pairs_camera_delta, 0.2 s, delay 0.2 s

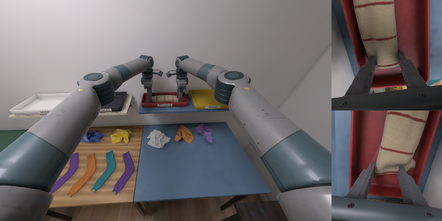R 100 -87 816, 1 74 68, -6 -68 74, 51. L -113 -90 817, 0 73 68, 5 68 -73, 51. Base. Head 0 39. Camera 824, 0 -77 -63

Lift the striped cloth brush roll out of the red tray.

R: position x=-1 y=-1 z=+2 rotation rx=-0.1 ry=+0.0 rz=+0.0 grip=-11 | L: position x=+0 y=-1 z=+2 rotation rx=-0.1 ry=+0.0 rz=+0.0 grip=-11 | base forward=+0 left=+0 turn_left=+0.0 | head pan=-0.1 tilt=+0.0
